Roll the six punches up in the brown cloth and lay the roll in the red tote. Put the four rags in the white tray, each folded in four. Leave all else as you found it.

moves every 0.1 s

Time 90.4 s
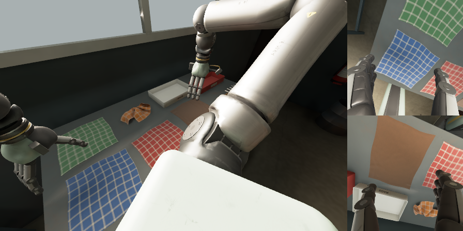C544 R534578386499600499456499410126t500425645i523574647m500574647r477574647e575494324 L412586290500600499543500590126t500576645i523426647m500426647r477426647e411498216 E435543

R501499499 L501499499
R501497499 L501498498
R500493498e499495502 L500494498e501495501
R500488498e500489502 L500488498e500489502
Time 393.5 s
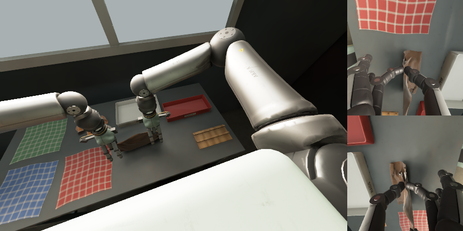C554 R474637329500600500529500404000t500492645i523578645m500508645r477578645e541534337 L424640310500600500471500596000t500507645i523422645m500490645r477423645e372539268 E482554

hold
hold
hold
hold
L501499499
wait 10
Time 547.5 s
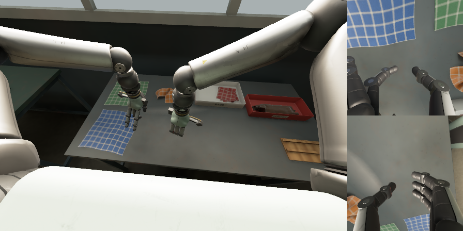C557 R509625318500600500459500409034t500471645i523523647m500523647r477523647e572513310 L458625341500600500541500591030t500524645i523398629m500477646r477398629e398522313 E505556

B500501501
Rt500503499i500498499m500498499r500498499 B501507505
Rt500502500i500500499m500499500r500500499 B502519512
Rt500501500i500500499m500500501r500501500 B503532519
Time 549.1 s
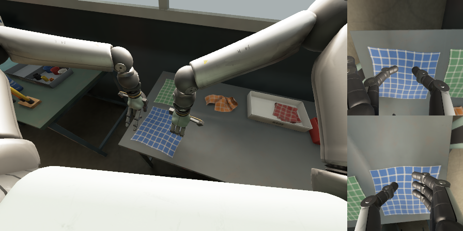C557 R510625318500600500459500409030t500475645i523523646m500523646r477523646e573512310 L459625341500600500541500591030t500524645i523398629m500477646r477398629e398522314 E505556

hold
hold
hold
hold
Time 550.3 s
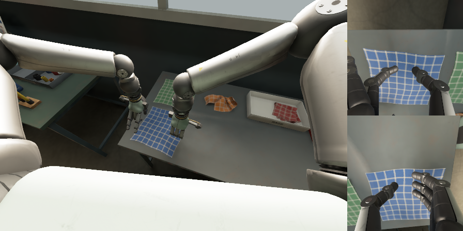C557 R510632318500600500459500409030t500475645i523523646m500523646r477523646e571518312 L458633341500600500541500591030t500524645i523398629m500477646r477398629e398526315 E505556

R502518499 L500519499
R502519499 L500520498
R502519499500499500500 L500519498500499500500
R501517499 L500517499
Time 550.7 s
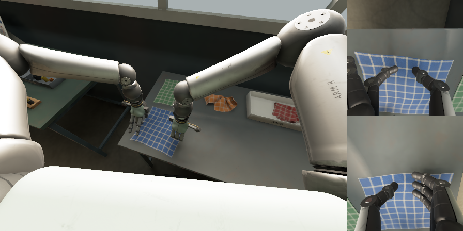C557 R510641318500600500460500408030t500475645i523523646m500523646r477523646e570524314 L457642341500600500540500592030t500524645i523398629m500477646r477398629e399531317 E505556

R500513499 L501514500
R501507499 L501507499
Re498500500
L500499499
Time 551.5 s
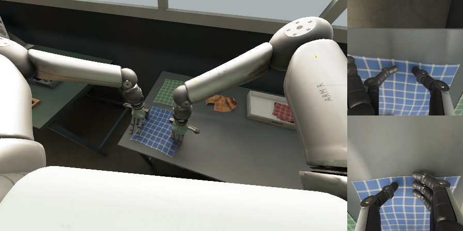C557 R510645318500600500460500408030t500475645i523523646m500523646r477523646e568526315 L457646341500600500540500592030t500524645i523398629m500477646r477398629e400534317 E505556

R501503499 L501504499
R501504499 L501504498
R501504499
L500503499m500500501
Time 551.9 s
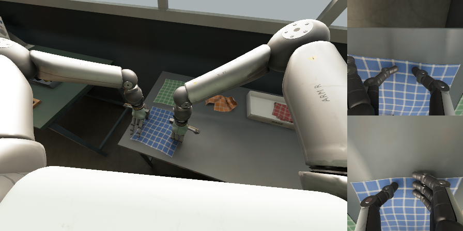C556 R510646318500600500460500408030t500475645i523523646m500523646r477523646e568527315 L457647341500600501540499592029t500524645i523398629m500477646r477398629e400535318 E505556

R501503499 L500502499
Rm500500501
hold
Lt500502500m500499501
Rm500500501
hold
Rt500501501i500499501m500499501r500499501 Lt500499501m500501501
R501502499t500504500i500496500m500496500r500496500 Lt500496500m500504500
Rt500505500
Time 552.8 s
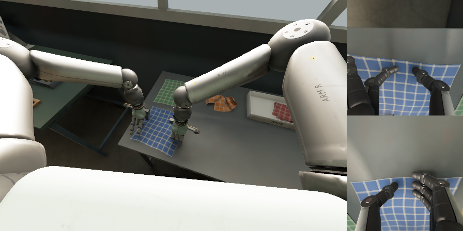C556 R510646318500600500460500408029t500476645i523523647m500522646r477523647e568527315 L457646341500600500540500592029t500524645i523398629m500478646r477398629e400534318 E505556

Rt500505500i500495500m500495500r500495500 Lt500495500m500504500
Rt500505500i500495500m500496500r500495500 Lt500496500m500504500
Rt500504500m500496500 Lt500496500
Rt500504500i500495500m500496500r500495500 Lt500496501m500504501
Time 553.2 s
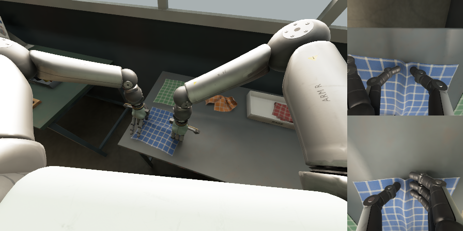C557 R510646318500600500460500408018t500481645i523517647m500517646r477517646e568527315 L457646341500600500540500592019t500520645i523398629m500483646r477398629e400534318 E505556

Rt500504500i500495500m500496500r500495500 Lt500496501
Rt500504500i500495500 Lt500496501m500504501
Rt500504501i500495500m500496501r500495500 Lt500495500m500504500
Ri500495500r500495500 L500502498t500495500m500505500
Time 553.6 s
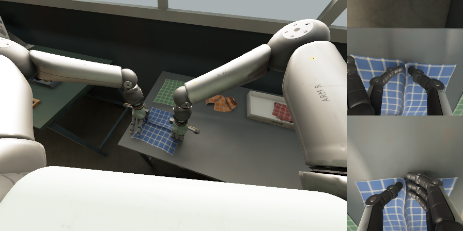C557 R510646318500600500460500408008t500486644i523511647m500512646r477512646e568527315 L457646341500600500540500592009t500515645i523398629m500488646r477398629e400534318 E505556

Rt500503501i500495500m500496501 Lt500495500m500505500
Rt500504500i500495500m500496500r500495500 Lt500495500m500504500
Rt500504500i500495500m500495500r500495500 Lt500496500m500504500
Rt500505500i500495500m500495500r500495500 Lt500496500m500505500
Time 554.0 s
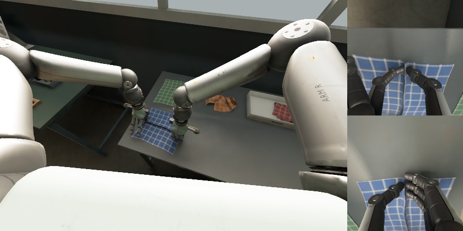C557 R510646318500600500460500408002t500489645i523507647m500509647r477507647e568527315 L457646341500600500540500592001t500510645i523398629m500492646r477398629e400534318 E505556

Rt500499500i500495500m500498500r500495500 L500503498t500501500
R501502499t500501500i500499500r500499500 L500503498t500498499m500503499
Rt500506498i500498499m500496499r500498499 Lt500493497i500503502m500509496r500503503
Rt500510496i500497498m500494498r500496498 L500502498t500489496i500506505m500514493r500506505
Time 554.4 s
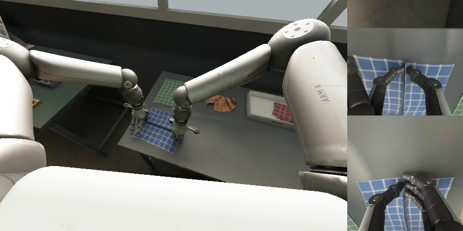C556 R510645318500600500460500408001t500489645i523502647m500508647r477504647e568527315 L457646341500600500540500592000t500511645i523398630m500493647r477398629e400534318 E505556

Rt500511495i500496497m500493497 Lt500488496i500506505m500515493
Ri500497498r500496498 Li500506505r500506505
L500502498i500506505r500506505
Lt500489495i500507505r500507505
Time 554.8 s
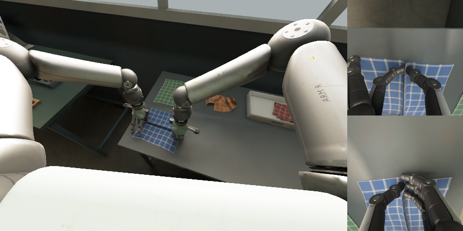C557 R510646318500600500460500408000t500491645i523499644m500509647r477502646e568527315 L457646341500600500540500592000t500510645i523405636m500492647r477404635e400534318 E505556

Li500507504r500507505
Li500506504r500507504
R501502499 Li500507504r500507504
Li500507504
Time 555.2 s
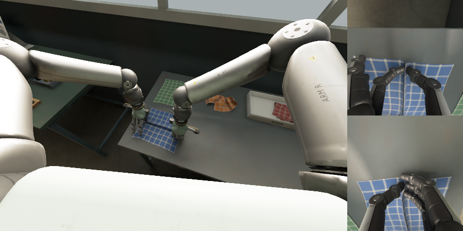C557 R510646318500600500460500408000t500491644i523499644m500509647r477501646e568527315 L457646341500600500540500592000t500510645i523413641m500492647r477413641e400534318 E505556

Li500505503r500506503
Li500504502r500505503
Li500503501r500505502
R501503499 Li500502501
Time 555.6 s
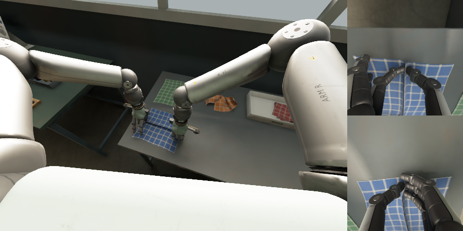C557 R510646318500600500460500408000t500491644i523499644m500509647r477501646e568527315 L457646341500600500540500592000t500510645i523420644m500492647r477420644e400534318 E505556

L500503498i500502501
R501502498 Li500502501r500502501
L500502498
R501502499
Li500501500
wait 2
R501494499 L500494498
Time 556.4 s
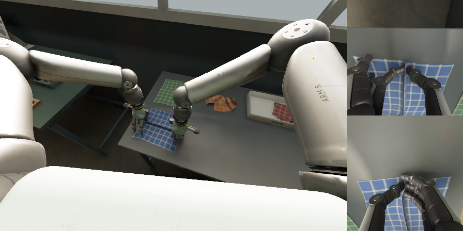C557 R510646318500600500460500408000t500491644i523499644m500509646r477501646e568527315 L457646341500600500540500592000t500510645i523422645m500492647r477423645e400534318 E505556

R501486499 L501486497
R502479498 L503480497
R504477496 L505477495
R508479494500499500500 L507478492500499500500
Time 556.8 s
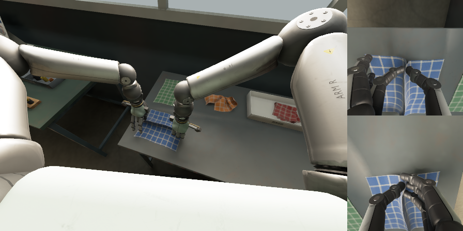C557 R511638317500600500460500408000t500491644i523499644m500509647r477501645e571522313 L458639340500600500540500592000t500510645i523422645m500493647r477423645e399531316 E505556

R510481493 L510481490
R512482492500498500500 L512483489500499501500
R513483492 L513483488500498501500
R514483491500498500500e513485492 L513482488500498500500
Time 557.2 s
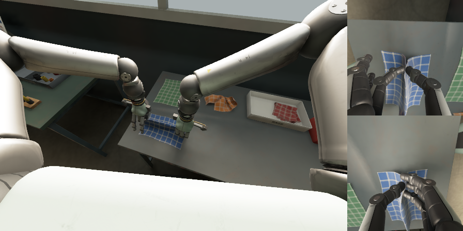C557 R515630314500600500463500407000t500492644i523499644m500509647r477500645e576516310 L463631336500600500537500593000t500510645i523422645m500493647r477423645e400527316 E505556

R514482491 L512482488500498500500
R513483491500498500500 L512483488
R512484492 L512484488500499500500e507488501
R513483492499498500500 L512483488500498500500
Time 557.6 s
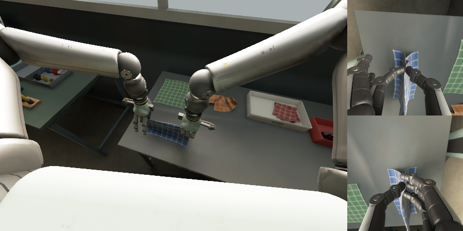C557 R521623311500600500465500406000t500492644i523499644m500509647r477500645e583510306 L467624331500600501535499594000t500509645i523422645m500493647r477423645e402522316 E505556

R513483492 L512482488499498500500
R513483492500499500500 L512482488499498500500
R513483491500498500500 L512483488
R511485492 L511486490500499500500
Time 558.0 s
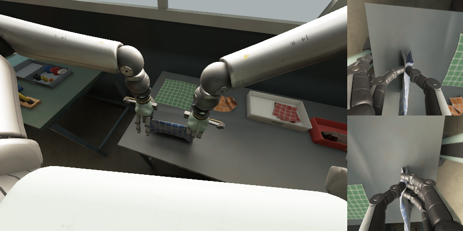C557 R526616308500600500467500405000t500493644i523499644m500510647r477500645e590505302 L472617326500600500533500594000t500509645i523422645m500493647r477423645e405518316 E505556

R509488494t500508497 L508488492e508488499
R505493496 L505493495500499500500e506489499
R502497498500499499500
hold
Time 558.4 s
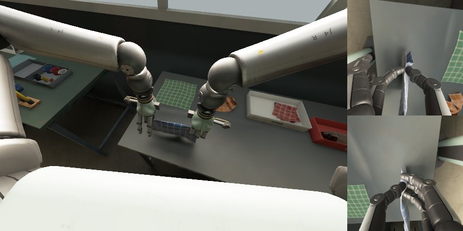C557 R528613307500600500468500405000t500493644i523499644m500510648r477500645e592503299 L475614325500600500532500595000t500509645i523422645m500493647r477423645e407514316 E505556

R499500500500500500500
hold
hold
hold
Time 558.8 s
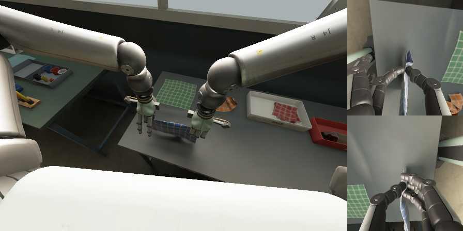C557 R528613307500600500468500405000t500494644i523499644m500511648r477500645e592503299 L475614325500600500532500595000t500509645i523422645m500493647r477423645e407514316 E505556

hold
L500499499
hold
hold
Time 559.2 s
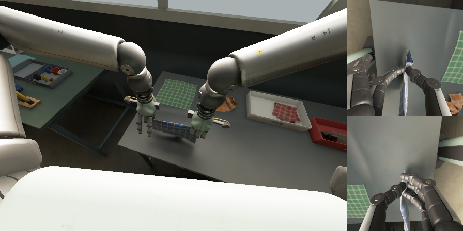C557 R528613307500600500468500405000t500494644i523499644m500511648r477500645e592503299 L475614325500600500532500595000t500509645i523422645m500493647r477423645e407514316 E505556

hold
hold
hold
hold
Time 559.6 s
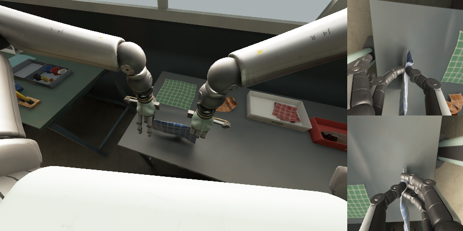C557 R528613307500600500468500405000t500494644i523499644m500511648r477500645e592503299 L475614325500600500532500595000t500509645i523422645m500493647r477423645e407514316 E505556

hold
hold
hold
hold
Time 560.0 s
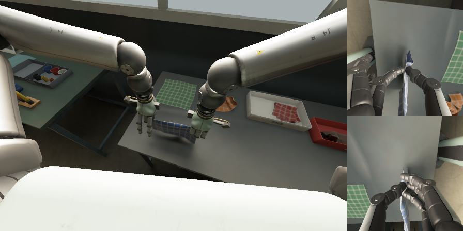C557 R528613307500600500468500405000t500494644i523499644m500511648r477500645e592503299 L475614325500600500532500595000t500509645i523422645m500493647r477423645e407514316 E505556

hold
hold
hold
hold
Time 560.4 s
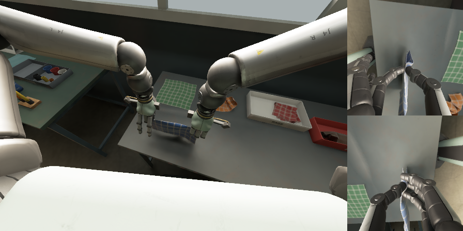C557 R528613307500600500468500405000t500494644i523499644m500511648r477500645e592503299 L475614325500600500532500595000t500509645i523422645m500493647r477423645e407514316 E505556

hold
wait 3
R503504506 L502504506
R506509514 L505509514
R507512518e501508504 L506512518
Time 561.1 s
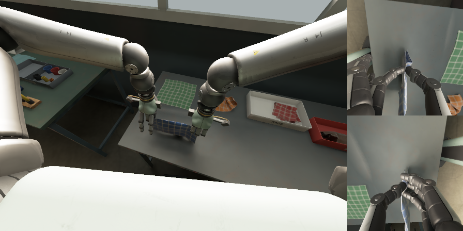C557 R530616311500600499468499405000t500494644i523499644m500511648r477500645e593505300 L476617329500600500532500595000t500509645i523422645m500493647r477423645e409515318 E505556

R507514519e500508504 L507513519
R506514518501500500500 L506514518
R506515518 L506514518
R506515517 L506514518
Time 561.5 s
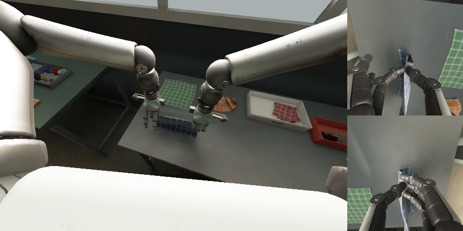C557 R532622319500600500468500405000t500494644i523499644m500511648r477500645e593509302 L479623337500600499532501595000t500509645i523422645m500493647r477423645e413519321 E505556

R507515518 L506515518
R507515518 L506516517
R506516517 L506515517
R506516516 L505515517
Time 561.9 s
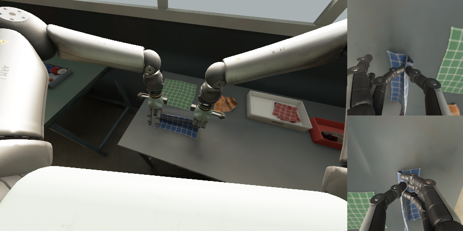C557 R535629327500600500468500405000t500494644i523499644m500511648r477500645e593514304 L481630345500600499532501595000t500509645i523422645m500493647r477423645e418524323 E505556

R506515517 L505515517
R506516517 L506516517e515509506
R506516517 L506516517
R506516517 L506516517
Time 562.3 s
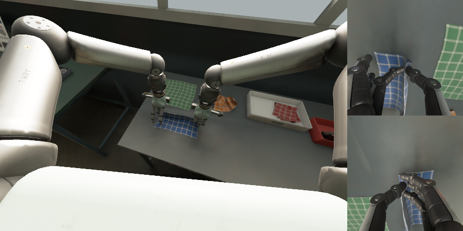C557 R538636335500600500468500405000t500494644i523499644m500511648r477500645e592519306 L484637353500600499532501595000t500509645i523422645m500493647r477423645e424528326 E505556

R506516517 L505515517
R506515517e499520506 L505515518
R506514518e498521506 L506514518
R507511517 L506511517501500500500
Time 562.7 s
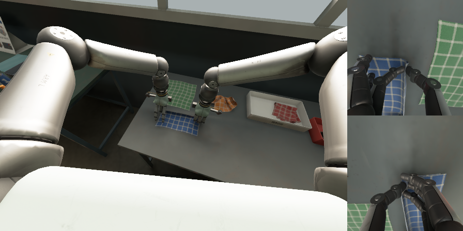C557 R540643343500600500468499405000t500494644i523499644m500511648r477500645e591527309 L487644361500600499532501595000t500509645i523422645m500493647r477423645e431533328 E505556

R505507514 L505506514
R503503508 L502502508
L500500502
hold
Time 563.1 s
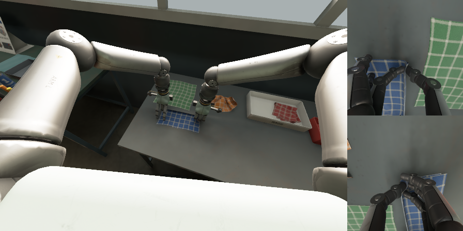C557 R541645346499600500468500405000t500494644i523499644m500511648r477500645e591529309 L488646364500600500532500595000t500509645i523422645m500493647r477423645e434535328 E505556

hold
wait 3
L498499500
hold
L499500499
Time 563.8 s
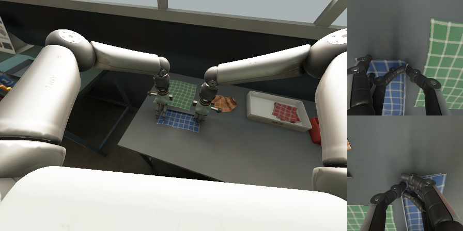C557 R541645346499600500468500405000t500494644i523499644m500511648r477500645e591529309 L487646364500600500532500595000t500509645i523422645m500493647r477423645e434535328 E505556

hold
hold
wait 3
Rt500504498i500502501m500493497r500502500 L500499500t500492497i500498499m500513494r500497499
R501499501t500492500i500514503m500504499r500513502 L500498501t500501498i500488494m500502497r500488493
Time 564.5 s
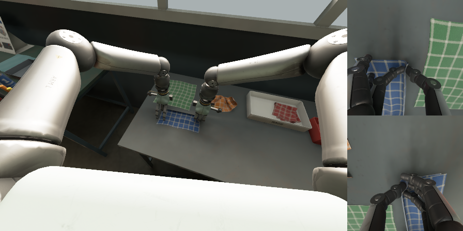C557 R541645346499600500468500405000t500494644i523500645m500511648r477501645e591529309 L488646364500600500532500595000t500509645i523422645m500492647r477421645e434535328 E505556

Rt500479501i500526503m500515499r500519502 L500498501t500512500i500479487m500489500r500482489
R501499501t500475501i500523501m500519499r500523501 L500498502t500515500i500482489m500485500r500484490
R500499501i500520500r500523500 L501499501t500515501i500487491m500484501r500487491
R500499502r500515500 L501499501t500509500i500492493m500491500r500491493
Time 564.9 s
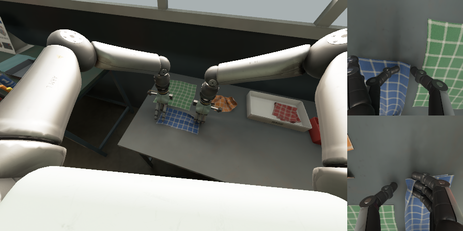C557 R542645347499600500468500405038t500472645i523525647m500528647r477526646e591529309 L488645365500600500532500595026t500522645i523401632m500479647r477403634e435535328 E505556

R500498502i500507500r500508500 L501499501t500504500r500493494
R500498501 L501498501i500498498
R500498501 Li500496496
R501499501 L500498501i500496496
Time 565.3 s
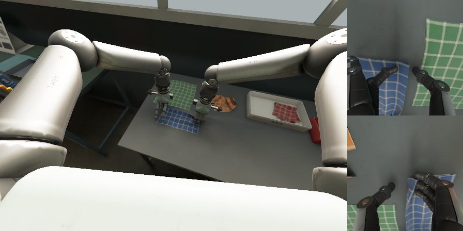C557 R542644348499600500468500405044t500469645i523530647m500530647r477530646e590529309 L488645366500600500532500595030t500525645i523400632m500477646r477398629e435535328 E505556

R501499502 L500498502
L501499501i500496496
R500499500 Li500496496
L500499499
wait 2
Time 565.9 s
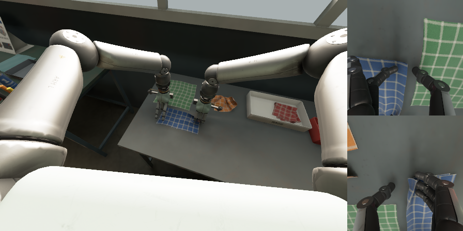C557 R542644349499600500468500405044t500468645i523530647m500530647r477530646e590529309 L488645367500600500532500595030t500525645i523401632m500477646r477398629e436535328 E505556

hold
hold
hold
R499499499
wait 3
R500490500 L499490500
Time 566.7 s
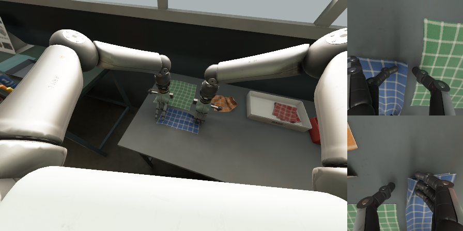C557 R542644349499600500468500405044t500468645i523530647m500530647r477530646e590529309 L488645367500600500532500595030t500525645i523401632m500477646r477398629e436535328 E505556

R500480501500501499500 L499480501
R498474500500504500500 L496473501
R495474499500508500500 L492473500
R493482498500513500500 L489480499
